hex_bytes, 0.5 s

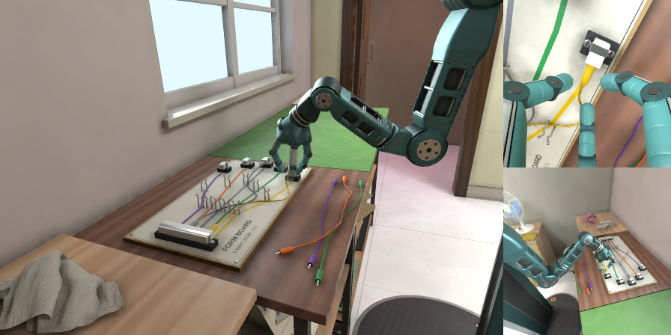R 86 342 818, -10 99 12, 83 14 -53, 35, tips 0 -27 152, 22 13 152, -22 13 152. Base. Camera 400, -2 37 93, 100 7 0

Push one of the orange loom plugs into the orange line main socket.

56191E65378E7EA9A1C4D8008148077FA7FF80B8037FF80A800800800
